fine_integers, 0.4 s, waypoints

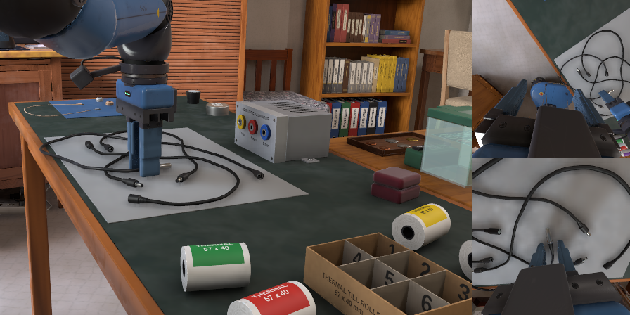R 510 -148 12, 0 0 -100, -62 -78 0, 26. L 595 110 180, 0 0 -100, 0 -100 0, 94. Camera -208 -505 251, 92 28 -27, 30 -95 4
50979,-14833,1153,-29664,10330,31,2631,59505,10950,18025,-31415,-8,0,9400

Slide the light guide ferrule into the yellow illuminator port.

50990,-14815,1074,-29678,10329,68,41,59511,10945,18047,-31414,-8,2,9400
